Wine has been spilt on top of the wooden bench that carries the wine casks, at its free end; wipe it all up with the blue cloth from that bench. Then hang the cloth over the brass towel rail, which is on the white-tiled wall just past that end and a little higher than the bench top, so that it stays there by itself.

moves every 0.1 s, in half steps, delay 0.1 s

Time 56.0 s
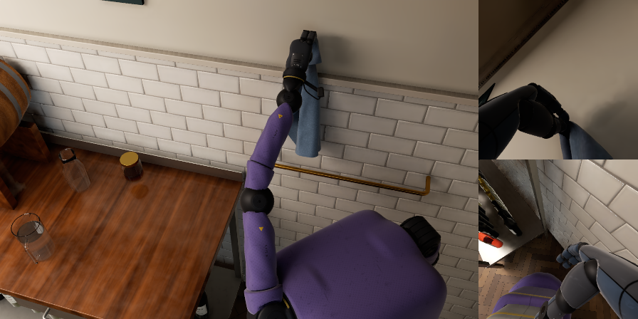C548 R565911479473575439487560579082t517489604i526592607m507592607e654875468 L552697543530508595497600492000t515465606i526456607m507456607e507757445

hold
hold
hold
hold
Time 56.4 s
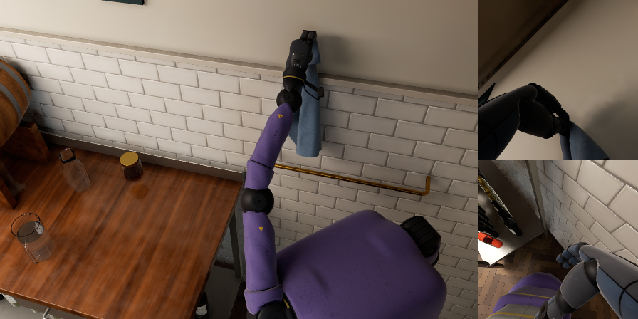C548 R565911479473575439487560579082t517489604i526592607m507592607e654875468 L552697543530508595497600492000t515465606i526456607m507456607e507757445

hold
hold
hold
hold
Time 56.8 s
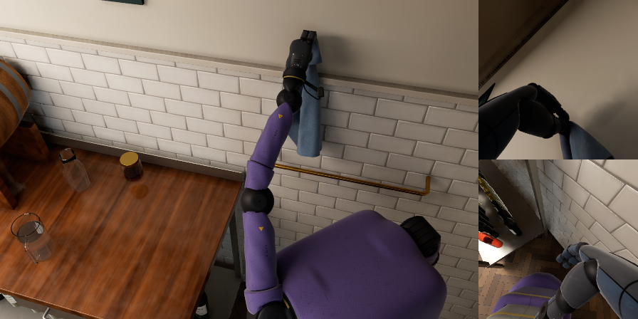C548 R565911479473575439487560579082t517489604i526592607m507592607e654875468 L552697543530508595497600492000t515465606i526456607m507456607e507757445

hold
hold
hold
hold
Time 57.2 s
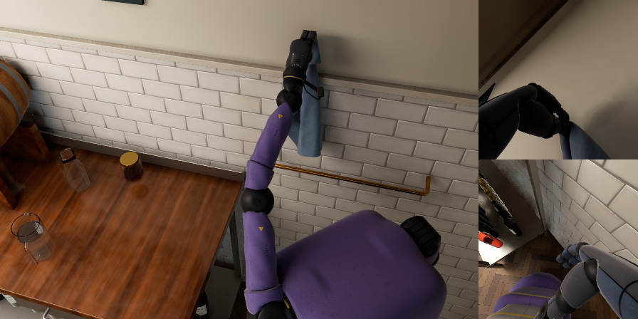C548 R565911479473575439487560579082t517489604i526592607m507592607e654875468 L552697543530508595497600492000t515465606i526456607m507456607e507757445

hold
hold
hold
hold
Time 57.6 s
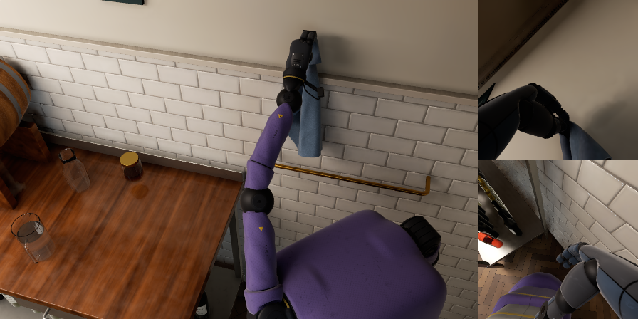C548 R565911479473575439487560579082t517489604i526592607m507592607e654875468 L552697543530508595497600492000t515465606i526456607m507456607e507757445

hold
hold
hold
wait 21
L496520486
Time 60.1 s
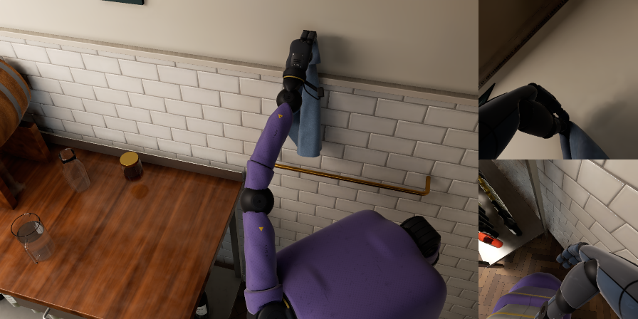C548 R565911479473575439487560579082t517489604i526592607m507592607e654875468 L552697543530508595497600492000t515465606i526456607m507456607e507757445

L494542479498500500500e428516502
L484552468e415514491
L485552453498500500500
L486548447496500500500
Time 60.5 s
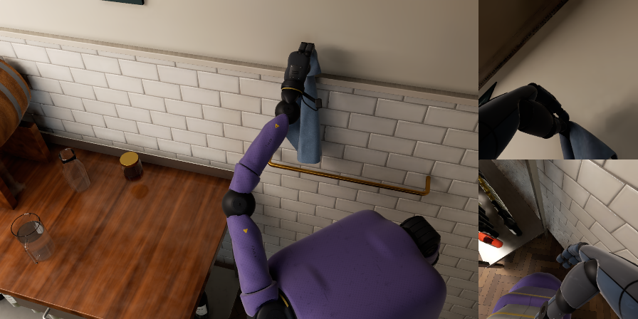C548 R565911479473575439487560579082t517489604i526592607m507592607e654875468 L550706539530509595497600492000t515465606i526456607m507456607e495759445

L489534455494500503500
L495524474494500503500
L502514498496500502500
L511510529496500502500
